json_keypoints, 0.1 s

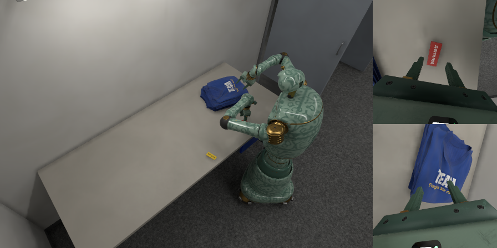R 471 -233 1009, 46 -1 -89, 89 -1 46, 61. L 351 -47 862, -1 0 -100, -69 72 1, 55. Base. Camera 53 1244 2342, 34 -53 -77, -86 -51 -3
{"right": {"points": [415.6, -231.5, 1114.8, 435.5, -232.5, 989.8, 507.1, -233.0, 1027.3]}, "left": {"points": [351.5, -46.9, 981.8, 324.6, -19.6, 862.0, 376.7, -73.8, 861.5]}, "base": [0.0, 0.0, 0.000]}

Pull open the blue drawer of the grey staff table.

{"right": {"points": [415.8, -231.5, 1114.9, 435.6, -232.5, 989.9, 507.2, -233.0, 1027.3]}, "left": {"points": [351.6, -47.9, 974.3, 325.7, -21.8, 854.5, 375.8, -73.7, 854.1]}, "base": [0.2, 0.0, 0.000]}
